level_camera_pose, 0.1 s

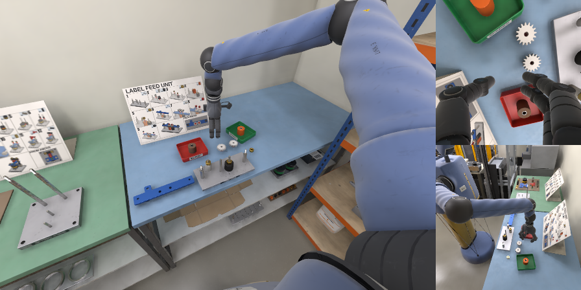R -21 583 712, -1 100 -1, 8 -1 -100, 54, tips 0 -39 177, 15 37 178, -15 37 178. Base. Camera 674, 0 70 72, 100 0 0
R495646428499600499508499400054t500500500i500500500m500500500 B500500500

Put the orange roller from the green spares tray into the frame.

R508646435500600500520500402054m500501500
